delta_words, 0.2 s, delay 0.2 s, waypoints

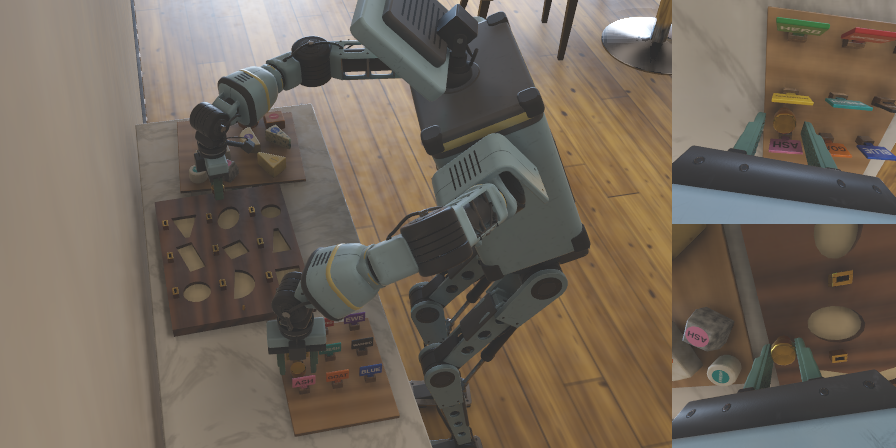R -277 1391 1620, 0 100 1, 30 1 -95, 31. L -62 1392 1081, 1 100 1, 100 -1 9, 50. Base. Camera 1441, 1 68 73, 100 -1 0

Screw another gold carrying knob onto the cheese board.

R down 1 tipaway 0 close 10 L down 15 tipaway 0 B499499500
